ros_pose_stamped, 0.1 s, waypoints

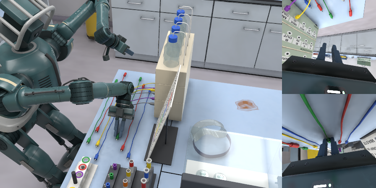R 450 -89 16, 1 -71 -70, 100 1 0, 12. L 405 300 200, 44 56 -70, -78 62 1, 19. Base. Camera 770 -1015 1048, -17 75 -64, 97 23 0
right_pose: {position: {x: 0.4505, y: -0.0892, z: 0.0156}, orientation: {x: 0.651, y: 0.655, z: -0.271, w: 0.274}}
right_gripper: {position: 0.0121}
left_pose: {position: {x: 0.4052, y: 0.2999, z: 0.2002}, orientation: {x: -0.401, y: 0.831, z: 0.171, w: 0.346}}
left_gripper: {position: 0.0191}
base: {forward: 0.0000, left: 0.0000, turn_left: 0.000}

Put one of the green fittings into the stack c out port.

right_pose: {position: {x: 0.4519, y: -0.0908, z: 0.0236}, orientation: {x: 0.649, y: 0.658, z: -0.270, w: 0.272}}
right_gripper: {position: 0.0001}
left_pose: {position: {x: 0.4057, y: 0.2999, z: 0.2000}, orientation: {x: -0.401, y: 0.831, z: 0.171, w: 0.346}}
base: {forward: 0.0010, left: 0.0001, turn_left: -0.001}
